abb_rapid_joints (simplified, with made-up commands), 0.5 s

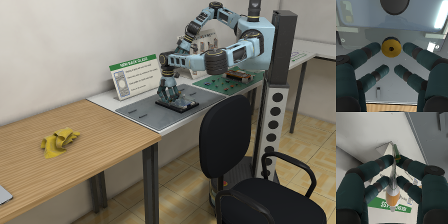R joints 117 54 -118 129 74 -60 -34, 466 -138 152, 44 16 -88, -40 92 -4, 0, tips 19 -4 129, 19 9 129, -19 13 129, -19 -11 130. L joints 80 56 -91 101 -97 82 -166, 477 248 52, 0 0 -100, -84 54 0, 30, tips 19 23 130, 19 -24 130, -19 -12 127, -19 11 127. Torso joints 662. Base. Camera 301 1733 685, 11 -90 -43, -99 -12 0
T_ROB_R: MoveAbsJ [116.8,53.5,-118.0,128.9,73.6,-59.7,-34.0], v10, fine, tool0;
T_ROB_R: g_MoveTo 0.0;
T_ROB_R: Set_thumb [18.8,-4.3,129.1];
T_ROB_R: Set_index [18.6,9.4,129.5];
T_ROB_R: Set_middle [-18.6,13.1,129.2];
T_ROB_R: Set_ring [-18.6,-10.9,129.5];
T_ROB_L: MoveAbsJ [80.4,55.5,-90.9,101.3,-97.2,82.4,-166.2], v10, fine, tool0;
T_ROB_L: g_MoveTo 30.1;
T_ROB_L: Set_thumb [18.9,22.6,130.1];
T_ROB_L: Set_index [18.6,-23.7,130.4];
T_ROB_L: Set_middle [-18.6,-11.9,126.9];
T_ROB_L: Set_ring [-18.6,11.2,126.9];
Set_torso [662.2];
Set_base [0.0,0.0,0.0];

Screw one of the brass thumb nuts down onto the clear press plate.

T_ROB_R: Set_thumb [19.0,5.7,124.1];
T_ROB_R: Set_index [19.6,-6.6,121.5];
T_ROB_R: Set_middle [-17.6,-4.9,120.2];
T_ROB_R: Set_ring [-17.6,7.1,120.5];
T_ROB_L: MoveAbsJ [79.2,57.5,-89.6,104.2,-98.1,82.8,-132.9], v30, fine, tool0;
T_ROB_L: g_MoveTo 31.7;
T_ROB_L: Set_thumb [18.9,23.6,131.1];
T_ROB_L: Set_index [18.6,-24.7,131.2];
T_ROB_L: Set_middle [-18.6,-23.3,131.4];
T_ROB_L: Set_ring [-18.6,23.2,131.4];
Set_base [0.1,0.1,0.0];
